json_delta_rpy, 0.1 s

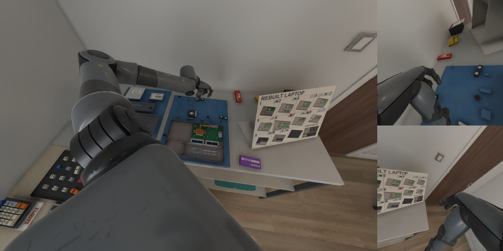R 582 -241 430, 0 0 -100, 100 0 0, 96, tips 17 -13 122, 29 106 123, 6 107 125, -18 107 121. L 568 431 116, 1 -3 -100, -100 5 -1, 38, tips 17 -9 114, 27 -83 116, 6 -43 75, -13 -41 67. Base. Head 48 55. Camera 99 54 660, 39 43 -82, 74 -68 0

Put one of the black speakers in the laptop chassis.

{"left": {"position": {"x": 9.8, "y": 11.4, "z": 4.6}, "rotation": {"roll": 0.3, "pitch": 0.0, "yaw": -4.6}}}
